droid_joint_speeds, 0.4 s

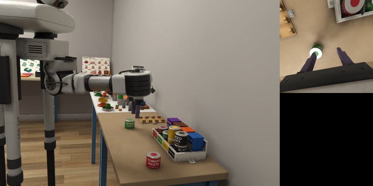R joints 26 95 -86 126 -84 90 -100, 552 233 99, 0 0 -100, 33 -94 0, 68. Torso joints 604. Base. Camera 621 -958 452, -4 98 -20, 100 6 6

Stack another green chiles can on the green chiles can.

[-0.29, 0.00, -0.06, 0.03, -0.04, -0.05, 0.32, 0.38, 0.000, 0.000, 0.000, 0.000]
